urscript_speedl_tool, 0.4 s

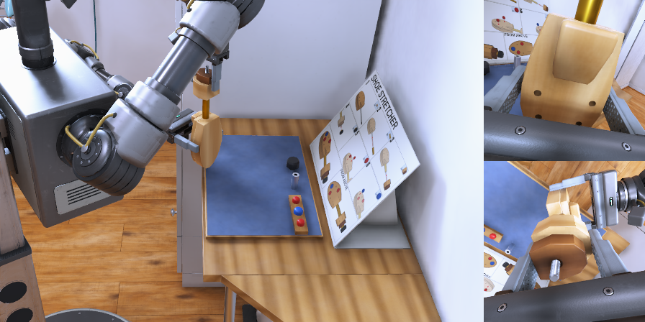R -45 763 1307, 1 100 -3, -78 3 63, 58. L -35 935 1297, 78 0 -63, -63 -2 -78, 87. Base. Camera 1057, 4 61 79, 100 -6 0

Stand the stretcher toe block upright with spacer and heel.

speedl(in_tool([-0.001, 0.000, 0.000, 0.00, 0.00, 0.00]), a=5) # right
rq_move(80) # right
speedl(in_tool([0.000, 0.000, 0.000, 0.00, 0.00, 0.00]), a=5) # left
rq_move(75) # left
set_base([0.000, 0.000, 0.000])
